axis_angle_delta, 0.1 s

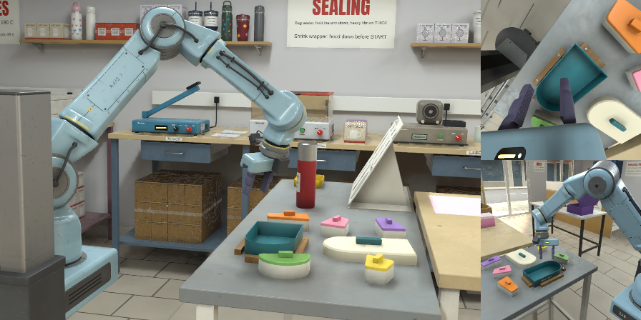R 342 -407 140, 19 28 -94, 82 -58 -1, 45. Camera -1033 -682 410, 96 23 -15, 24 -97 2

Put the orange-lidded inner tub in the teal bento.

position: 3.5 -1.4 -1.0; rotation: 0.08 -0.14 -0.99 9.1
